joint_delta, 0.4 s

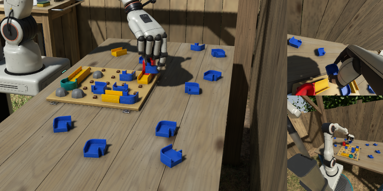R joints 1 9 110 -48 41 53, 655 -75 100, 2 1 -100, 78 -62 1, 29, tips 22 32 176, 21 100 178, 9 64 89, -14 60 80, -31 59 73. Torso joints 388. Base. Camera 971 -1283 545, -26 87 -42, 96 28 -1

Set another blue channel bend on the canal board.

R516457585447489584485t501511498i501488498m500499500r499501499l500500500 B500500500
